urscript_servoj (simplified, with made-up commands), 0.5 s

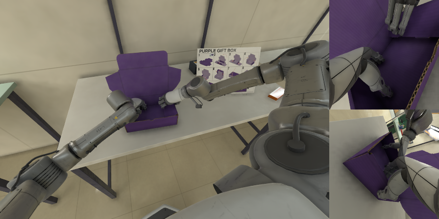R joints 64 83 -100 107 -28 3 67, 599 -315 855, 50 -8 -86, 25 97 5, 49, tips 13 18 134, 25 85 135, 6 83 135, -12 84 131. L joints 53 12 -59 89 33 -67 31, 638 -143 817, 2 -1 -100, -70 71 -2, 97, tips 9 5 134, 25 -107 135, 7 -108 135, -12 -108 132. Torso joints 686. Base. Head -27 46. Camera 122 -38 1386, 62 -32 -72, -46 -89 0
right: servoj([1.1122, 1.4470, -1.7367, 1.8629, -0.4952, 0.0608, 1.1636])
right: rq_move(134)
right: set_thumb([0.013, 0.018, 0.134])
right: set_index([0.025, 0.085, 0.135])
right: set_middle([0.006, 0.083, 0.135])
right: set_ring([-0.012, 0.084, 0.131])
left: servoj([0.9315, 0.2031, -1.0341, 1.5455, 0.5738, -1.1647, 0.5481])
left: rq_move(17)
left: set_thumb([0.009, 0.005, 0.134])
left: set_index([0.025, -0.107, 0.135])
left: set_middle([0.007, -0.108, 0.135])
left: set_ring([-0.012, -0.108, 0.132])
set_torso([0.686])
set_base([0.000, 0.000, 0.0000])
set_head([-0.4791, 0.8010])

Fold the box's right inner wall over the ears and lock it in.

right: servoj([1.1202, 1.4435, -1.7468, 1.8568, -0.4949, 0.0650, 1.1641])
right: rq_move(138)
right: set_thumb([0.014, 0.019, 0.133])
right: set_index([0.025, 0.083, 0.135])
right: set_middle([0.006, 0.081, 0.135])
right: set_ring([-0.012, 0.082, 0.131])
left: servoj([0.9134, 0.2005, -1.0423, 1.5236, 0.5690, -1.1326, 0.5396])
left: rq_move(56)
left: set_thumb([0.009, -0.003, 0.136])
left: set_index([0.024, -0.102, 0.136])
left: set_middle([0.006, -0.106, 0.136])
set_torso([0.684])
set_base([0.000, 0.000, -0.0001])
set_head([-0.4773, 0.8004])
